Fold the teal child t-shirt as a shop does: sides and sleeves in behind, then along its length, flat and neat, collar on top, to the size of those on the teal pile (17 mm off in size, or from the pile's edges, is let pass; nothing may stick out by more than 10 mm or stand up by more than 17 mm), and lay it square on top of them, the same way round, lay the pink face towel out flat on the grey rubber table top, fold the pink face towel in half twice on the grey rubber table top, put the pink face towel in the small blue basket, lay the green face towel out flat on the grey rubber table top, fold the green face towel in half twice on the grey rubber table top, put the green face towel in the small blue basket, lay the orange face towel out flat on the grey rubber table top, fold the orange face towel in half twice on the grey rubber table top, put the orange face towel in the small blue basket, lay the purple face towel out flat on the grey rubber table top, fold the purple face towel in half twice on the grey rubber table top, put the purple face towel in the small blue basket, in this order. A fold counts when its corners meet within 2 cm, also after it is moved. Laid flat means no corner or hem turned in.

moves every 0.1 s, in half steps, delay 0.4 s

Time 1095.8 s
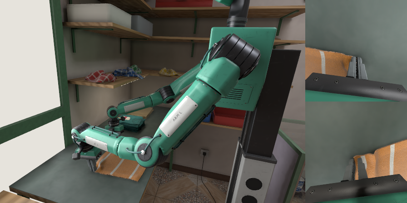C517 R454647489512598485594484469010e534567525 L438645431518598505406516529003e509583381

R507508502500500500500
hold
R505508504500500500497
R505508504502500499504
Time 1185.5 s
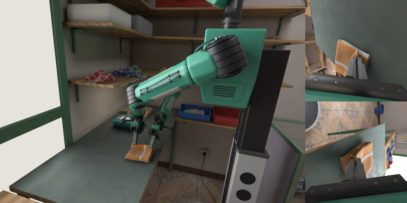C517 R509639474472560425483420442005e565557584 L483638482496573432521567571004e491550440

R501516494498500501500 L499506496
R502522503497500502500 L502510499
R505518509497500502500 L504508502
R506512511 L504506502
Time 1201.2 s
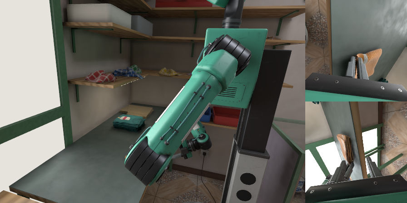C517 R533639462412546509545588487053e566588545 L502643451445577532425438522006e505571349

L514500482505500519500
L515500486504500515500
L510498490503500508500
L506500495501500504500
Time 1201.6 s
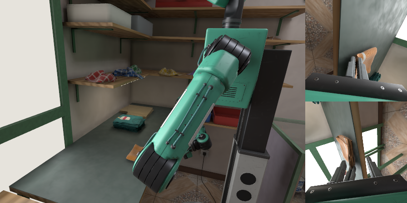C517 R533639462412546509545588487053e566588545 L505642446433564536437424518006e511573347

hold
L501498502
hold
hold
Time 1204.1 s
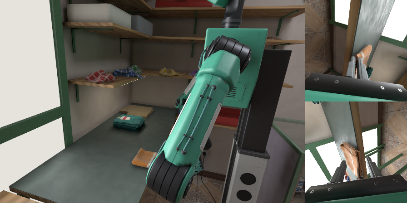C517 R533639462412546509545588487053e566588545 L513643437421546540455412513006e520576341

R478506494
R483502498500500500493
R487498503
R489496506500500500493
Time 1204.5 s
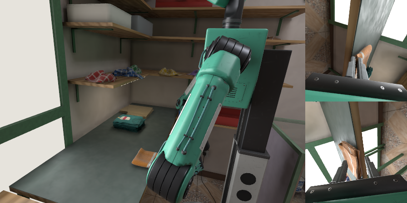C517 R529641460412546510545588487039e567589544 L513643437421546540455412513006e520576341

R494496505
R497496502501500502493
R498496501
hold
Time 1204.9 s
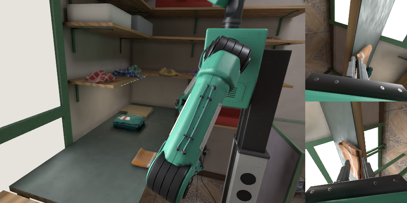C517 R525642459412547510545588487025e566589543 L513643437421546540455412513006e520576341

hold
hold
R506504501497500500493
R507508499
R506506501500500500496
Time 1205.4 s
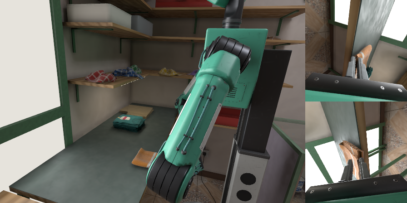C517 R524641460412546510545589487018e565588543 L513643437421546540455412513006e520576341

R503502500500500500500
R503500500500500500497
hold
hold
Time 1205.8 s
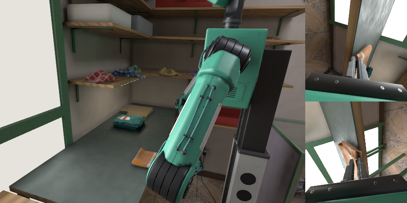C517 R524642460412546510545588486004e566589543 L513643437421546540455412513006e520576341

hold
hold
R501498502500500500504
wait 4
L500496500500500500510
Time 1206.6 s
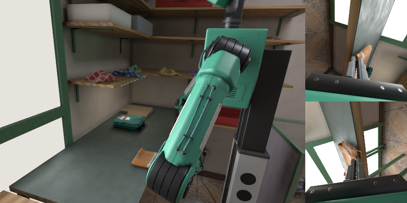C517 R524642460412547510545588486003e566589543 L513643437421546540455412513006e520576341

R502498499 L498494501498500501511
R502496499 L500492503
L503492500500502500505
R501496502 L508494497
R500494503 L514494495500500500508
R501492504 L519496495
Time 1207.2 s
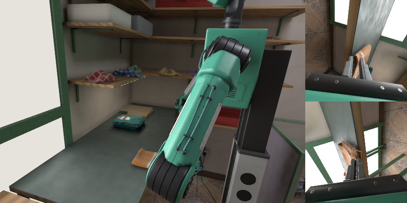C517 R524642460412547510545588486003e566589543 L513642436421547540455412513017e520576341

R501494507 L522498496500500500511
R499494508 L522500496
R499494511 L518504496500500500506
R497496512 L508508501
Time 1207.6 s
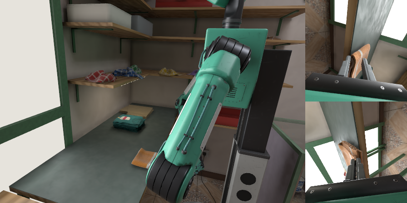C517 R524642460412547510545588486003e566588543 L514641436421547540455412514030e520575340

R499500511 L502512503498500501503
R500500510 L497512502
R501500507e494494505 L497510502500500500500
hold
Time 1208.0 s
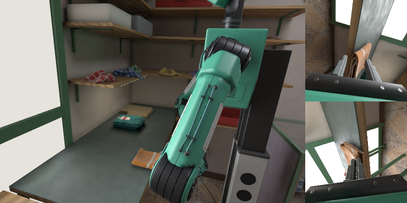C517 R524640462412547510545588486003e565588545 L518641435421547540455412514047e522576340

hold
hold
R501496502500500500510
hold
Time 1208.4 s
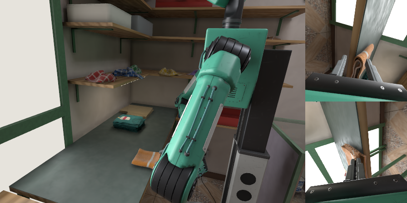C517 R523641464412547510545588486003e565587547 L517644435421547540455412514050e522577341

R504494502 L500500500
R507494499501500502503 L500500500501498502500
R513496497
R519500495500500500525
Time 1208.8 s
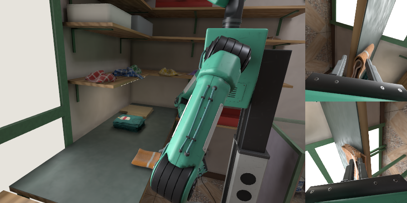C517 R523640464412547510545588486013e565587547 L517644435421547540455412514050e522577341

R521508494 L500500503
R516516495500500500517 L498504507500500500503
R503524500 L495504509
R486526505 L489502509
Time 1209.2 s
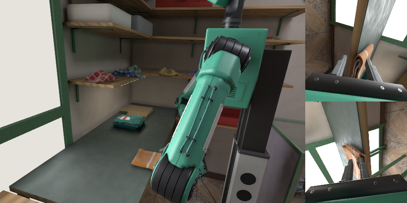C517 R525640463412546510545588487026e565587547 L517644435421546539455412513050e523577341

R476518508e487494500 L485500509
R473508511e482492504 L482498509
R479502509 L483496508
R486496505500500500495 L489496506500500500497
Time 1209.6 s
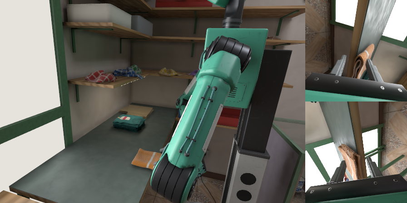C517 R527643463412546510545588487054e567588545 L516645436421546539455412513053e522578342

R495486504 L496490505
R501480502500500500493 L501484504e488494501
R501478502 L501482502
R500480500 L501484502500500500496
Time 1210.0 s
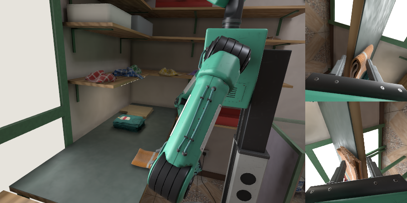C517 R521646464412546510545588487054e565587546 L512645438421546539455412513051e521577343

R501486502 L501488502
R503490500 L501490502
hold
hold
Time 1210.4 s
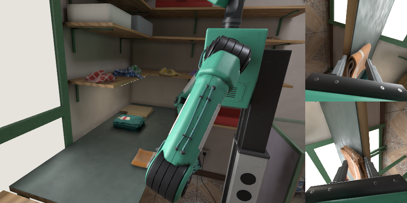C517 R520642465412547510545588487044e564586547 L512642439421546540455412513046e519577343

hold
R500502500 L503502500
R500508500498500501507 L503506500498502501504
R500512500 L503510500
R504512499 L502512499500500500507
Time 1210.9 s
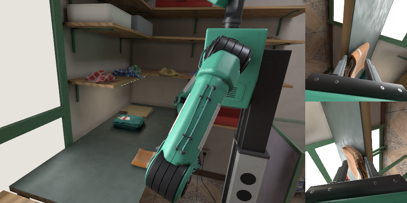C517 R520641465412547510545588487044e564586548 L511641439421546540455412513046e519576342

R512512496 L503510498500500500500
R522512493500500500497 L504510499500500500508
R528506491e505506491 L504506499
R528498491500500500493
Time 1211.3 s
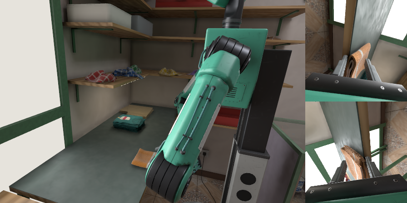C517 R520643465412546510545588486051e564586547 L512643439421546540455412514046e519576343

R525492490 L503498500
R523488490500500500493
R517486492
R509488495501500502493
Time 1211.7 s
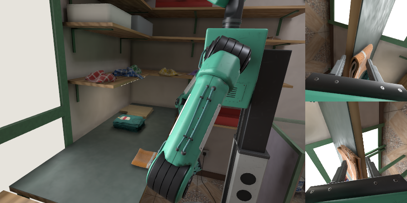C517 R524645463412546510545588486048e566588545 L512645439421546540455412513054e520577343

R505492496
R503496498500500500497
hold
R501500502
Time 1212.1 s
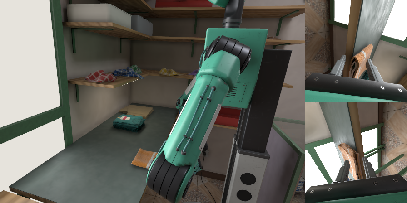C517 R528642461412546510545588486029e567589544 L512644438421546540455412513054e520577343

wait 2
R497498502
R491498502500500500494
R488498501
R487496503500500500497
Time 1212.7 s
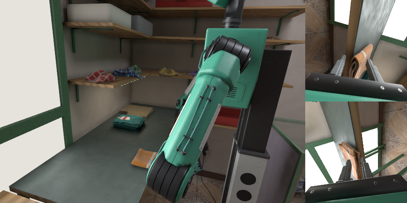C517 R528642461412546510545588487026e568589544 L512644439421546540455412513054e520577343

R488494504
R490494503500500500493
R494498502
R500502500500500500497
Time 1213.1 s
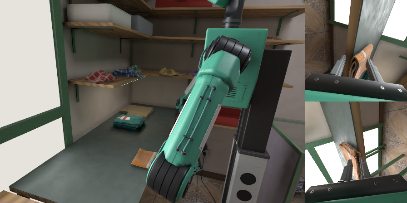C517 R526642461412546510545588487020e567589544 L512644439421546540455412513054e520577343

R504504499
R504504499498500501497e494498499
hold
R503500500
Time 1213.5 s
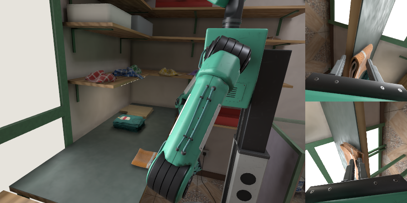C517 R524641461412546510545588487009e566588545 L512644439421546540455412513054e520577343

hold
hold
R503500500500500500504
hold
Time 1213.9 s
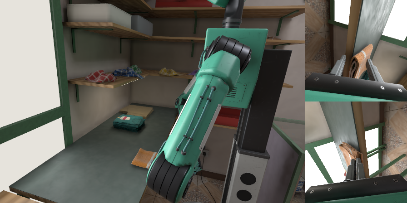C517 R524642461412546510545588486003e565588544 L512644438421546540455412513054e520577343

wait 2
R501494502
R501490502
R501488502502498499500
R501488502
R499490506
R497492510
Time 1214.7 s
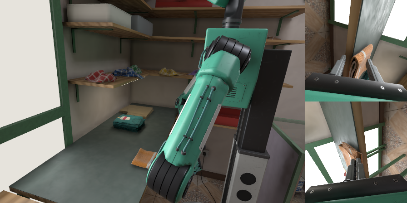C517 R524642461412546510545588486003e565588544 L512644438421546540455412513054e520577343

R496494511
R497498512
R495498514
R494498512
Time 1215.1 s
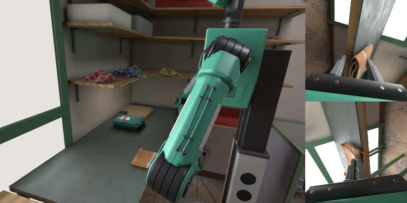C517 R524640462412547509546588487003e565587546 L512644438421546540455412513054e520577343

R497500510
R498500507
hold
hold
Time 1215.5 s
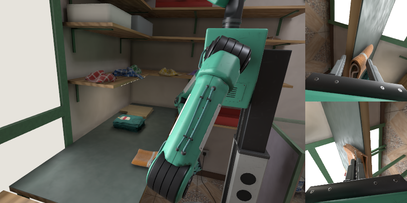C517 R523639464412547509546588487003e565586548 L512644438421546540455412513054e520577343

hold
R506502501
R506502501498502501510
R504502499498502501504
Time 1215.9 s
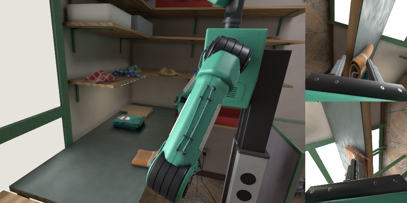C517 R522639466412547509546588487003e565585549 L512644439421546540455412513054e520577343

R503498500500500500504
R503494500
R503494500500500500509
R509494498
R516496495501500502512
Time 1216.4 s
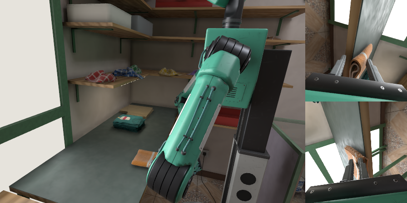C517 R522640466412546510545588486005e565586549 L512644439421546540455412513054e520577343

R521500491e503506490
R521506491500500500508e501506489
R517508492
R514510495
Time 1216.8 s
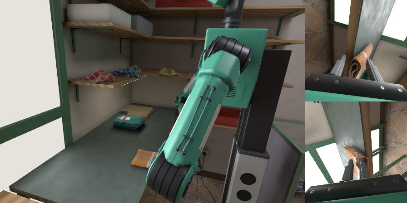C517 R523639465412547510545588487014e565586549 L512644439421546540455412513054e520577343

R508506497
hold
hold
hold
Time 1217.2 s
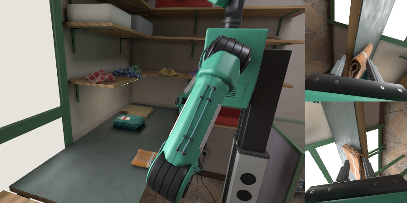C517 R527640464412546510545588487034e566587547 L512644438421546540455412513054e520577343

R498508501500500500508 L504500505
R496516501498500501518 L506500508
R488520501 L507498515
R481518502 L508498519
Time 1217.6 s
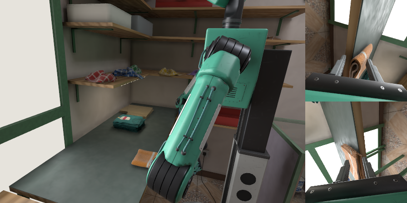C517 R528641463412546510545588487034e567588546 L512644438421546540455412513054e520577343

R475512507 L506500518
R472504509 L505500516500500500497
R481496508 L504496512500500500497
R492490503500500500493e487494503 L503492508500500500494
